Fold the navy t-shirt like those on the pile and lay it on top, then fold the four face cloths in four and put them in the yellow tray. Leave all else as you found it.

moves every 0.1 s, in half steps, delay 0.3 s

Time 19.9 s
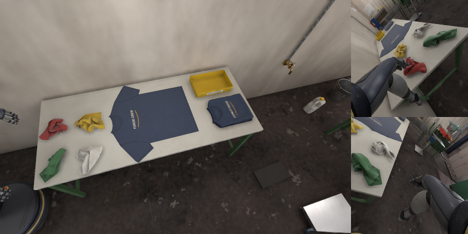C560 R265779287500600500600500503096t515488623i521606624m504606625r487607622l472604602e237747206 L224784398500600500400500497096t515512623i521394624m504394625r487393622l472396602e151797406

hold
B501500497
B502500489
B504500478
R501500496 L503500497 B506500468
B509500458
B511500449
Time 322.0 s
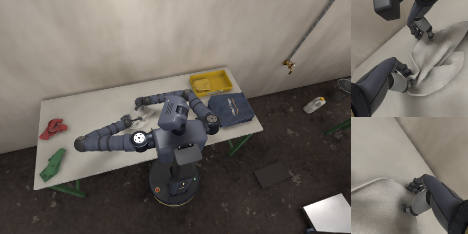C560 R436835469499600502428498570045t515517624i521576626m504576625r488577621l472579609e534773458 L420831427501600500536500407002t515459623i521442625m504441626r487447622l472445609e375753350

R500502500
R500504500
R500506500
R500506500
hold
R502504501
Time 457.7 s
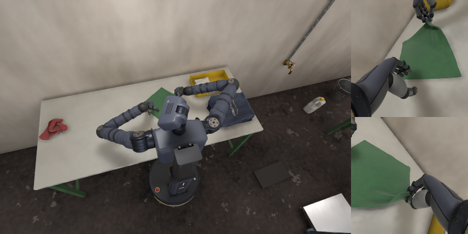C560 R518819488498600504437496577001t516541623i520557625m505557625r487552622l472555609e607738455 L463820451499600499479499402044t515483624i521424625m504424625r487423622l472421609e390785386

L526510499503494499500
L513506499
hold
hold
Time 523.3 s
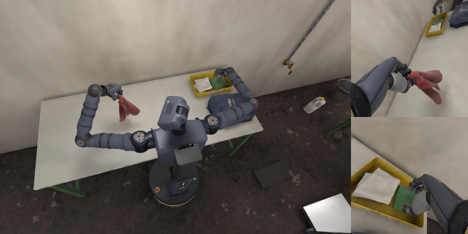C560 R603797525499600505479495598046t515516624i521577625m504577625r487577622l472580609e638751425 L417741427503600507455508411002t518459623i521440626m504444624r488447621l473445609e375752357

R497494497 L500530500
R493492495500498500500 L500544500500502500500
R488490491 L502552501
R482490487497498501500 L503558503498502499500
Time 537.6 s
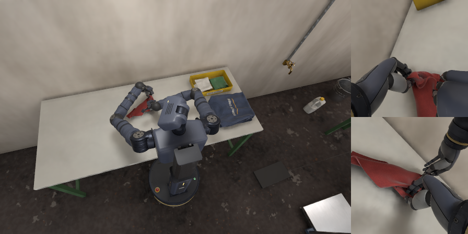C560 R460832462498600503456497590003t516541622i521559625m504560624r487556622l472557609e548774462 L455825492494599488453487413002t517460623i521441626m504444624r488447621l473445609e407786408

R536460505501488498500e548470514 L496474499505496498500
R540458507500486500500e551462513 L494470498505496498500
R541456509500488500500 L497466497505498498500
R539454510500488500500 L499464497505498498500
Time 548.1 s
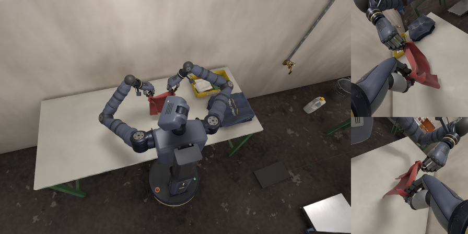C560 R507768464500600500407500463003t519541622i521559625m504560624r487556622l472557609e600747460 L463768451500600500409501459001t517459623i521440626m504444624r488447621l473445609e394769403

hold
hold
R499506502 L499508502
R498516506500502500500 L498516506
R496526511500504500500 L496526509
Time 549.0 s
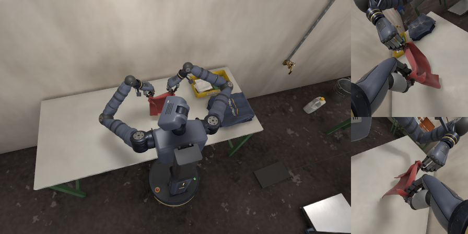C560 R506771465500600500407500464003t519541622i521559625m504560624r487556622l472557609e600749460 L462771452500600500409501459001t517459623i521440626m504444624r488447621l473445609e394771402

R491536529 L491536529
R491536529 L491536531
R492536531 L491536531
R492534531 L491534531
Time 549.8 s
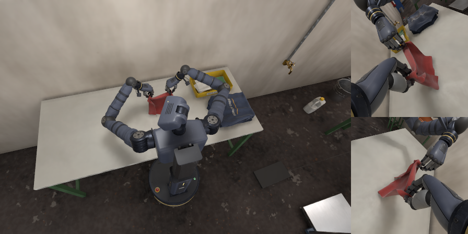C560 R503788477500600500406500467003t519541622i521559625m504560624r487556622l472557609e597756461 L459788464500600500409500459001t517459623i521440626m504444624r488447621l473445609e396778401

R492534531 L491534531
R491532529 L492532527
R493528525e486508503 L493528525
R495522519e490502503 L495522519
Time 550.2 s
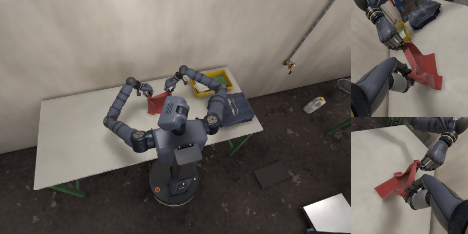C560 R501796484500600500406500467003t519541622i521559625m504560624r487556622l472557609e593760462 L457796471500600500409500459001t517459623i521440626m504444624r488447621l473445609e398781402

R497514514 L497514514
L498508506
R500502500
hold
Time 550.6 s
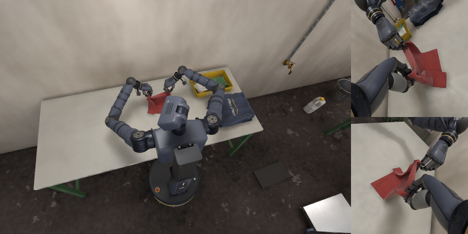C560 R499802489500600500406500467003t519541622i521559625m504560624r487556622l472557609e590762463 L455802476500600500409500459001t517459623i521440626m504444624r488447621l473445609e400783404

hold
hold
hold
hold
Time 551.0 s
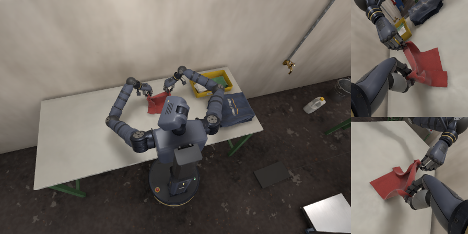C560 R499803490500600500406500467003t519541622i521559625m504560624r487556622l472557609e589762463 L455803477500600500409500459001t517459623i521440626m504444624r488447621l473445609e401783404

R500502504 L500502506
R501506509500502500500 L499508513
R499512513 L499514521
R500518517500504500500 L496518528502500501500
R501520520500506500500 L496522533
R502522522500506500500 L498524533502500501500
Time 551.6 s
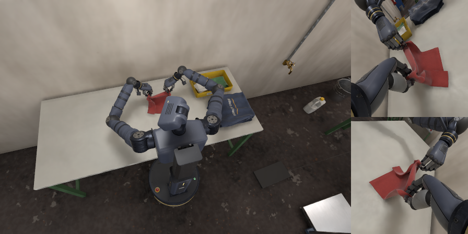C560 R499804491500600500405500468003t519541622i521559625m504560624r487556622l472557609e589763463 L455804478500600500409500459001t517459623i521440626m504444624r488447621l473445609e401783405

R502524522502504501500 L497524535504500501500
R500524523502504501500 L497524535
R500524523500506500500 L497524535
R500524523500506500500 L497526535502500501500
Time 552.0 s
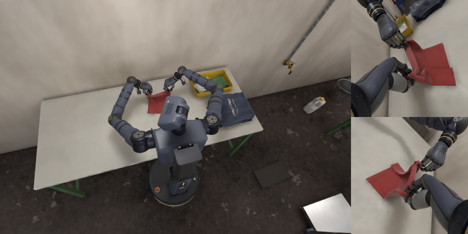C560 R499808495500600499404500471003t519541622i521559625m504560624r487556622l472557609e588764463 L454809485499600501409500459001t517459623i521440626m504444624r488447621l473445609e405784408

R500524523500506500500 L499526536504500501500
R500526523500506500500 L499526536504500501500
R500526523500506500500 L499524536504500501500
R500526523503506499500 L499524536504500501500
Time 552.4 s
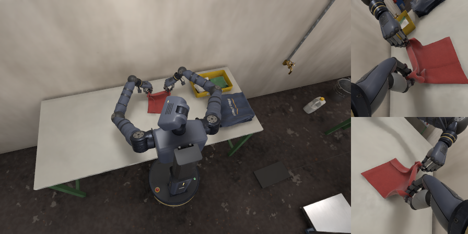C560 R499814500500600500403500475003t518541622i521559625m504560624r487556622l472557609e585767463 L454814493499600502409500459001t517459623i521440626m504444624r488447621l473445609e409784412

R500528523503504499500 L500526534504500501500
R500530523500504500500 L501526532504500501500
R501530526500506500500 L500528534504500501500
R499528525500508500500 L499528532506500502500
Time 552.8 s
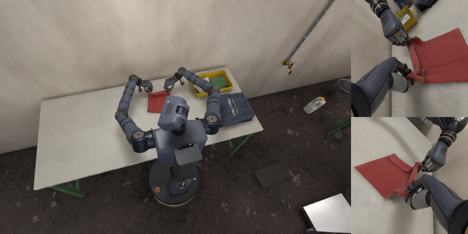C560 R499820506500600500402500479003t518541622i521559625m504560624r487556622l472557609e582769464 L453820502498600504409500459001t517459623i521440626m504444624r488447621l473445609e415784417

R500528522500508500500e484504503 L500526528
R499526519502506501500 L499524525503500503500
R499520515502504501500 L499520519503500503500
R500516511 L499514513504500501500
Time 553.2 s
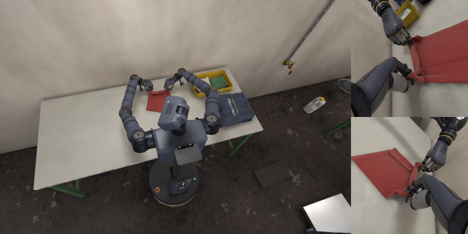C560 R499826511500600500401500484003t518541622i521559625m504560624r487556622l472557609e578772464 L453827509497600507409500459001t517459623i521440626m504444624r488447621l473445609e422783421

R500508506500502500500 L500506506
hold
hold
hold
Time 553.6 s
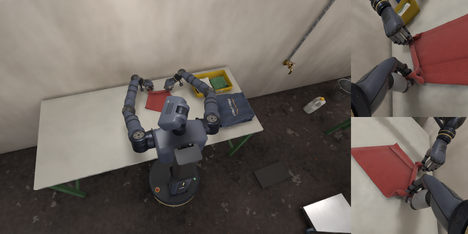C560 R499831515500600500401500487003t518541622i521559625m504560624r487556622l472557609e575773464 L453831514496600509409500459001t517459623i521440626m504444624r488447621l473445609e427781424

R502502501500498500500
R502504501
R500506500500496500500
R500506500
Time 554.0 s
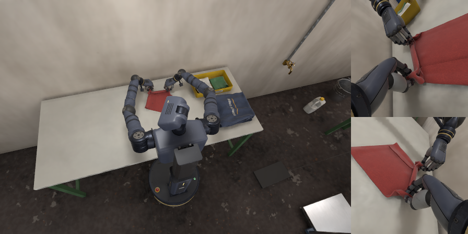C560 R499831515500600500401500487003t518541622i521559625m504560624r487556622l472557609e575774464 L453831514496599510409500459001t517459623i521440626m504444624r488447621l473445609e427781424

R502504501500496500500
R504502501
R504502501501496498500
R504502501
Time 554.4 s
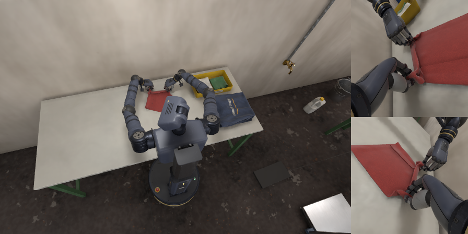C560 R499833515500600500401500485003t518541622i521559625m504560624r487556622l472557609e574774464 L453831514496599510409500459001t517459623i522440626m504444624r488447621l473445609e427781424

R504502501500496500500t498506498i499495499m501498500r500501500l500501500
R506502500t497496501i499501500m500502501r500506500l500506500
R508502501500498500500t497485502i500508501m500508501r500507499l500510500
R512500502500496500500t498489502i500505500m500503500r500507500l500507500
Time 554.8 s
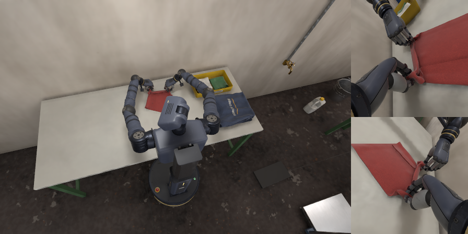C560 R500833515500600500402500482003t518541622i521559625m504560624r487556622l472557609e573774464 L453831514496599510409500459001t517459623i522440626m504444624r488447621l473445609e427781424

R512500502t499483501i500512500m500510500r500512500l500510500
R512500502500498500500t500488500i500510500m500509500r500512500l500511500
R508500501
hold
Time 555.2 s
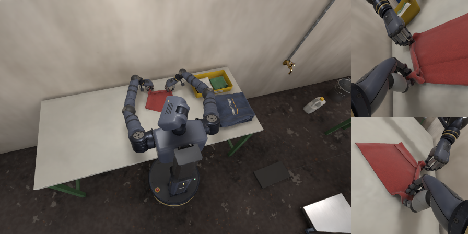C560 R502833516500600500402500480020t515530624i521565625m504565625r487563622l472566609e573774464 L453831514496599510409500459001t517459623i521440626m504444624r488447621l473445609e427781424

Rt500499500
Rr500501500
R502500501
R509498505 L499504502
R517498513 L499508504
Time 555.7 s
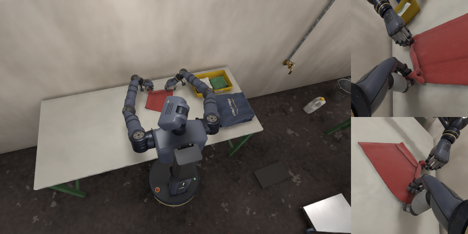C560 R503833516500600500402500479040t515519624i521574625m504574625r487574622l472576609e574775464 L453831514496599510409500459001t517459623i521440626m504444624r488447621l473445609e427781424

R518498513 L499508504
R514496509 L499506502
R509492505 Lt499493497i499509497r500499500l500499500
R504490501 L498500499t499503500i499502499m500496501r500493500l500493500
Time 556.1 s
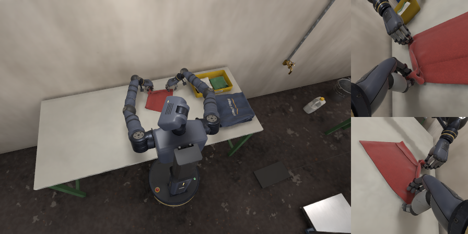C560 R506833518500600500402500479040t515519624i521574625m504574625r487575622l472577609e574774464 L453832514496599509409500459001t517459623i522440626m504444624r488447621l473445609e428781425

R503488499 L496500499t498510502i500497500m500492502r500492500l500492500
R503486499 Lt498510502r500491500l499491500
R503484497 L498500499t499514502i500492500m500491501r500491500l500490500
R504480495 L498500499t500506501i500497500m500497500r500495500l500495500
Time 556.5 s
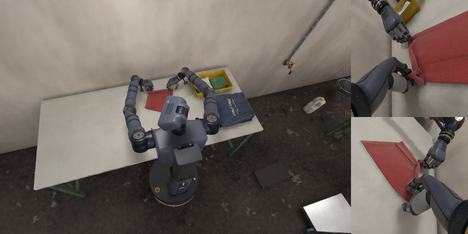C560 R507832519500600500402500479040t515519624i521574625m504574625r487575622l472577609e574774464 L453833514496599510409500459005t516461623i521440626m504443624r488444621l473442609e428781425

R504476495 L496500499t500509500i500491500m500492500r500490500l501491500
R505474493 Lt500501500i500499500m500498500r500497500l500498500
R504472491 L496500499t500508500i500491500m500491500r500490500l500490500
R504472491e519482501 Lt500507500i500493500m500493500r500493500
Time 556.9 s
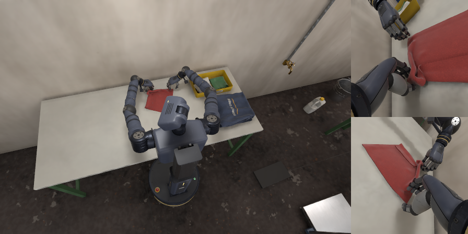C560 R508828518500600500402500479040t515519624i521574625m504574625r487575622l472577609e577772464 L452833514496599510409500459025t515474625i521434626m504434626r488434621l472432609e428781425

R503482493
hold
hold
hold
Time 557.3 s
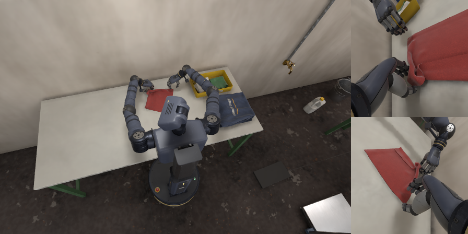C560 R509822516500600500402500479040t515519624i521574625m504574625r487575622l472577609e580770464 L451833514496599510409500459041t515481625i521425626m504425626r488424622l472422609e427781425

hold
R496498483502502501500i500499500r500498500l500498500 L498480499500496500500
R489496468502504501500t500505500i500497500m500498500r500495500l500495500 L498460499498494499500
R487494456503508499500t500503500i500496500m500496500r500497500l501497500 L499454497498488499500
R485494449504510501500t500505500i500495500m500495500r500495500l501496500 L499458497498482499500
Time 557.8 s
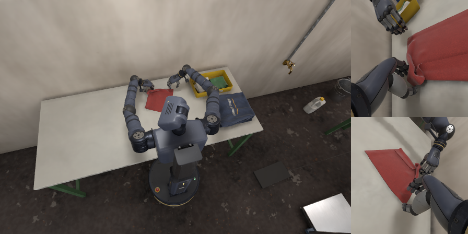C560 R509822516500600500402500479040t515519624i521574625m504574625r487575622l472576609e581769464 L451833514496599509409500459044t515483625i521423626m504424626r488423622l472421609e427781425

R483498449504508501500t500501500i500499500m500499500 L499474497498478499500e475498488
R484500453502506501500t500506499i500497499m500499499r500496500l500496500 L498486499499472497500i500501500
R483502459502508501500t500502500i500497500m500496500 L500492500499468497500
R486504463502508501500t500502500i500498500m500498500r500497500l500497500 L499494497498468499500t500499500
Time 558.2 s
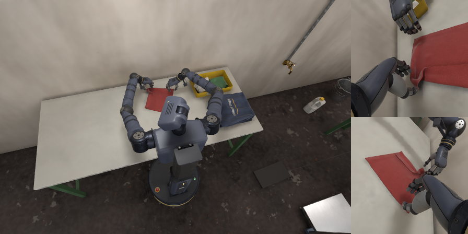C560 R506821506500600503401500485031t515523624i521569625m504570625r487570622l473572609e589769462 L451823514495600508414500449044t515483625i521423626m504424626r488423622l472421609e423780423

R488504465502506501500t500506499i500496500m500498500 L501494498500470500500
R489504468502506501500t500504500i500496500m500496500r500497500l500497500 L501496498501470498500m500501500r500501500l500501500
R490506470502508501500t500499500i500499500m500499500 L501496498499468497500
R489506472502508501500t500502500i500498500m500498500r500497500l500497500e510494497 L499496497498468499500t500499500i500501500
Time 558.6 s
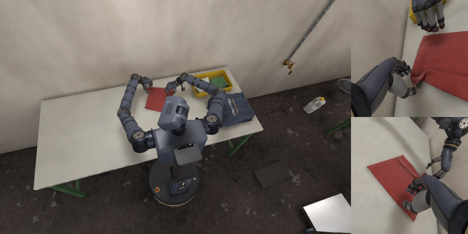C560 R502821497500600505400500490026t515526624i521567625m504568625r487566622l473568609e594770460 L451822514495600505428500430044t515483625i521424626m504424626r488423622l472421609e418782420

R491506473502506501500t500501500i500498500m500497500 L501498498498470499500r500501500l500501500
R492506476503506499500i500499500m500499500r500498500l500497500 L501498496500470500500m500501500r500501500
R491506477503508499500t500507498i500496499m500498499 L501500498500468500500
R490506477502508501500t500503500i500497500m500496500r500498500l500498500 L499500497498468499500
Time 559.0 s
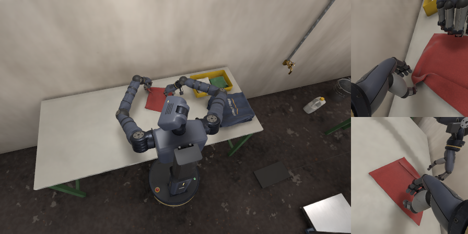C560 R500823491500600506400500496020t515529624i521564625m504566625r487563622l473565609e596769459 L451821513495600504447500415042t515482625i521425626m504425626r488424622l472422609e416783417

R491506477502506501500t500502501i500497500 L499498497499470497500
R491506477502506501500t500500502i500498501m500496501r500498500l500498500 L501498498501470498500t500499500i500501500m500501500r500501500l500501500
R491504477502506501500t500499500i500499500m500499500l500499500 L500500500500468500500
R489504479502506501500t500505498i500496499m500498499r500498500l500499500 L501500498500468500500r500501500l500501500
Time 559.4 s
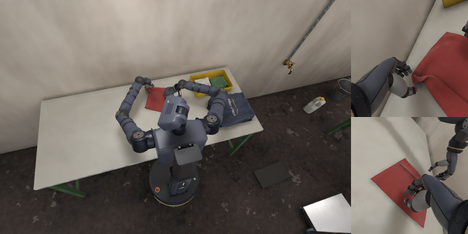C560 R498824486500600508400500502012t515534623i521560625m504562625r487561622l472562609e597769459 L451821512495600502468500405041t515481625i521425626m504425626r488425622l472423609e415785416

R491506479502506501500t500501500i500499500m500499500r500499500 L501500498501470498500e503500503
R491506479503506499500t500505500i500498500m500498500r500499500l500499500 L501500498501470498500t500499500i500501500r500501500l500501500
R493504480503506499500t500499501i500500501 L498500499501470498500
R491504479502506501500t500502499i500498499r500499500l500498500 L501500498501470498500
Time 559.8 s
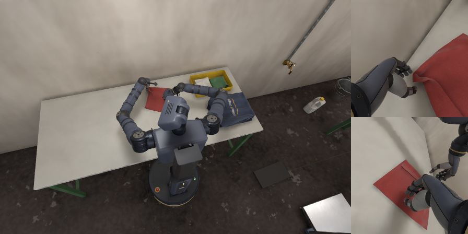C560 R496825481500600510400500506008t515535623i521557625m504559625r487559622l472561609e597770459 L451821512496600501492501400039t515481625i521426626m504426626r488426622l472423609e416786416

R492506482502508501500t500506498i500495499m500497499l500499500 L501500498498468499500
R492504482500508500500t500499500i500499500m500501500r500498500l500499500 L501500498498468499500t500499500i500501500m500501500r500501500l500501500
R492504482501506498500t500502500i500499500m500499500r500499500e492500503 L498500499501470498500
R491506484503506499500t500498502i500502501r500499500l500499500e492500503 L499502497501470498500t500499500m500501500
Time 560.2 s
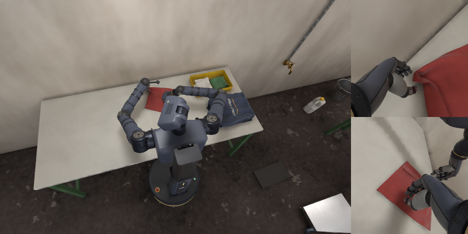C560 R494826477501599511401500511004t515537624i521556625m504557625r487558621l472560609e596771459 L451821512497600500515501401038t515480625i521427626m504426626r488426622l472424609e418787417

R491506484502506501500t500501500i500499500 L499502497500468500500m500501500
R493506485502506501500t500500501i500498500m500497500r500497500l500496500 L500502500500468500500t500499500r500501500l500501500
R494504487502506501500t500504500i500495500m500496500r500495500l500495500 L500500500500470500500
R494504487501506498500m500495500r500495500l500495500 L498500499501470498500
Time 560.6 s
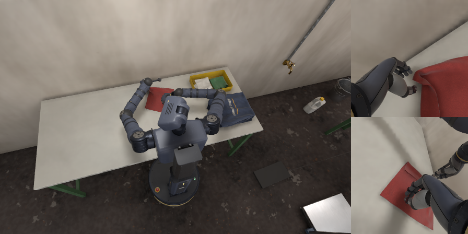C560 R492828473502599512401500517002t515538624i521555625m504556625r487557621l472559609e595772459 L450821511499600500539500408037t515479625i521428626m504427625r488427622l472425609e422788418

R493504489501506498500t500501500i500499500m500499500 L498502499501472498500
R495506492502506501500t500507498i500496498m500498499 L499504497500474500500t500499500i500501500m500501500
R497504492502504501500t501513496i499492497m500497499 L501502498500480500500
R498502495t502518493i499490496m501495498 L502502501500486500500
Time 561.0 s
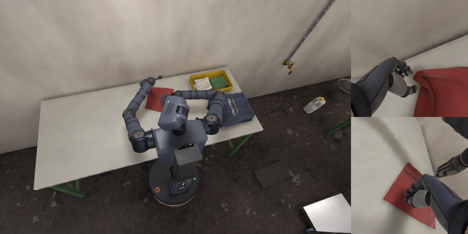C560 R491829471503599513402500521000t515540625i521552626m504552625r487552622l472554609e593774459 L450821512500600500559500419036t515479625i521428626m504428625r488428621l472426609e426788421

L500500500
Ri499489496
hold
Ri499489496
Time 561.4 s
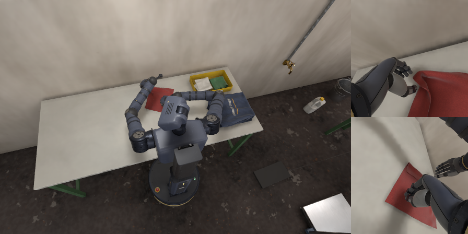C560 R490829469503599514403500524000t515544624i521552626m504550625r487551622l472553609e592776459 L451822511500600500569500428034t515478625i521429626m504429625r488428621l472426609e430788422

Lt500501500i500499500m500499500r500499500
R500502500500502500500 L502504505
R500506500 L503508510t500502500i500498500m500498500r500498500l500498500
R498510499 L504510512
R498512499 L504514512t500502500i500498500m500498500r500498500l500498500
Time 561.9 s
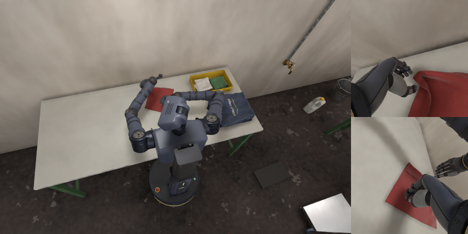C560 R490830469503599514403500523000t515545623i521552626m505550625r487551622l472553609e592776459 L450822511500600500569500428034t515478625i521429626m504429625r488428621l472426609e430788422

R500512500 L503518510
R500512500 L502522505
R500512500 L503522503
R500510500 L502522501
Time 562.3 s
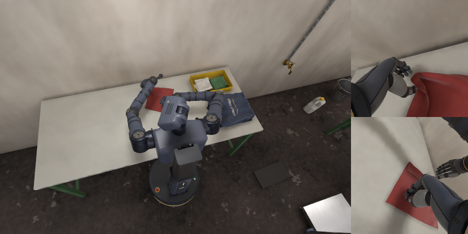C560 R490832469503599514403500524000t515545623i522552626m505550625r487551622l472553609e592777459 L451824514500600500569500428038t515480625i521427626m504427625r488426622l472424609e432787424

R500508500 L500516500
R500504500 L500512500
R500502500
hold
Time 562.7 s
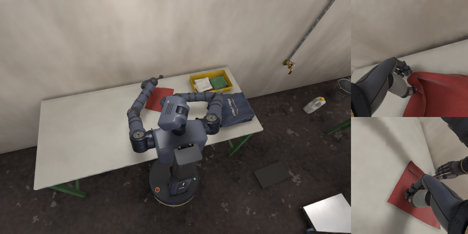C560 R490834469503599514403500524000t515545623i522552626m505550625r487551622l472553609e592778458 L451829515500600500569500428040t515481625i521426626m504426626r488425622l472424609e434789423

hold
hold
hold
Lt500495499i500503499m500501499r500507500l500506500
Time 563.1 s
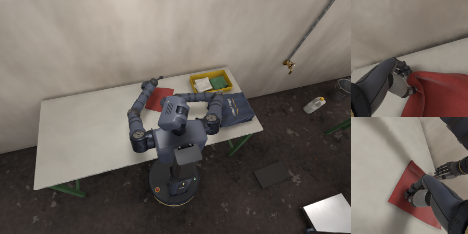C560 R490835469503599514403500524000t515545623i522552626m505550625r487551622l472553609e592779458 L451831515500600500569500428040t515481625i521426626m504426626r488425622l472424609e434789423

Lt501488498i500506499m500503499
Lt501482496i500509498m500505499
Lt501484496i500508499
Lt501488497i499506499m500504499r500502500l500503500
Li499505499m500504499r500503500l500504500
Lt500496499r500504500l500504500
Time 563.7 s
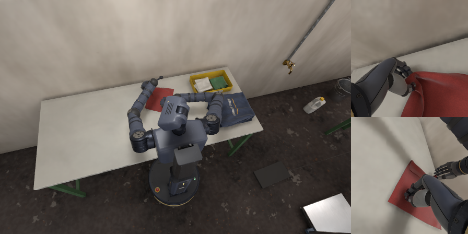C560 R490835469503599514403500524000t515545623i522552626m505550625r487551622l472553609e592779458 L451831515500600500569500428021t516467622i521433624m504430624r488432622l472429609e434789423

Lt500496499i500504499m500503500l500503500
Lm500503500r500503500l500502500
Ll500502500
Lt500496499i500504500m500502500r500502500l500502500
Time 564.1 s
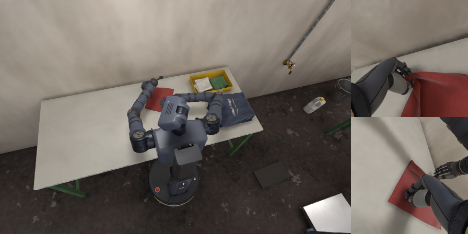C560 R490835469503599514403500524000t515545623i522552626m505550625r487551622l472553609e592779458 L451831515500600500569500428009t516460620i520437623m504434624r488435622l472433609e434789423

Lm500502500
Lt500495499i500505499r500502500l500502500
Li500505499m500503500r500502500
Lt500494499i500506499r500502500l501502500
Lt500494498
Lt500493497i500506498m500503499r500502500l500502500
Lt500492497i500507498m500504499r500502500l500502500
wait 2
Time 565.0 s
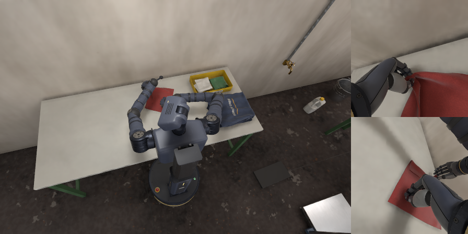C560 R490835469503599514403500524000t515545623i522552626m505550625r487551622l472553609e592779458 L451831515500600500569500428004t517459621i521440624m504438624r488441622l472439609e434789423

Lr500501500l500501500
hold
R500502500 Lt500491497
R500504500
R500504500 Li500507498
R500504500
R500504500r500496500l501496500 Lm500503499r500501500l500501500
R500504500
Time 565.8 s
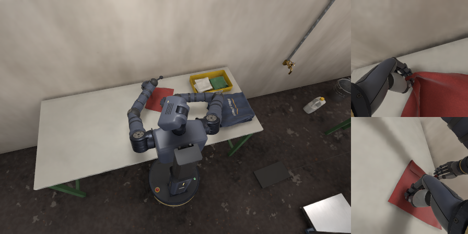C560 R490835469503599514403500524000t515545623i522552626m505550625r487551622l472553609e592779458 L451831515500600500569500428004t517458622i521440625m504439624r488443621l473441609e434789423

hold
L500502500
R500504500
hold
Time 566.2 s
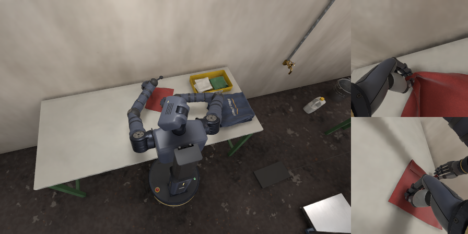C560 R490836470503599514403500524000t515544623i522552626m505550625r487548622l473550609e592779458 L451831515500600500569500428003t517458622i521440625m504439624r488444621l472442609e434789423

hold
L495494502500498500500e495490502
L492488505
L485484505500498500500
L481482506500496500500
